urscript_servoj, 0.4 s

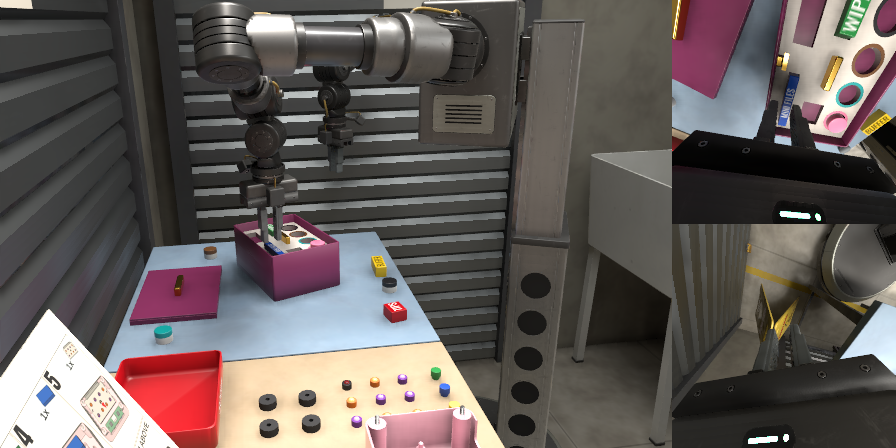R joints 94 40 -113 114 -70 -5 -75, 461 -280 132, 0 0 -100, -84 54 0, 19. L joints 98 41 -123 123 -63 -11 -54, 419 279 125, 2 -1 -100, -68 -73 0, 18. Torso joints 807. Base. Camera -83 1327 553, 30 -89 -33, -95 -31 -2
servoj([1.6366, 0.7002, -1.9734, 1.9818, -1.2198, -0.0959, -1.3144]) # right
rq_move(211) # right
servoj([1.7066, 0.7084, -2.1394, 2.1537, -1.0916, -0.1843, -0.9505]) # left
rq_move(213) # left
set_torso([0.807])
set_base([0.000, 0.000, 0.0000])

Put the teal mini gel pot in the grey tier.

servoj([1.6346, 0.6997, -1.9739, 1.9811, -1.2186, -0.0980, -1.3148]) # right
servoj([1.7385, 0.8684, -2.1618, 1.9888, -1.0898, -0.0881, -1.3886]) # left
rq_move(150) # left
set_torso([0.808])
set_base([0.000, 0.000, 0.0003])
